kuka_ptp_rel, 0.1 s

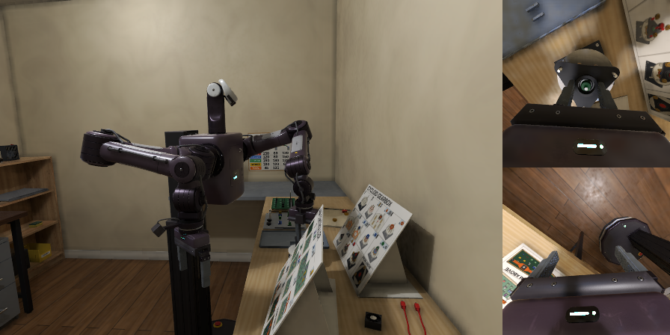R joints 70 137 -78 139 -78 8 -143, 161 -466 145, 0 0 -100, -84 55 0, 110. L joints 107 -1 -114 95 -68 14 75, 413 -47 96, 3 6 -100, 94 -33 0, 43. Torso joints 690. Base. Camera 536 -1143 545, -28 95 -15, 96 28 -3

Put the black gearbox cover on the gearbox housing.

L: GRIP(53.6)
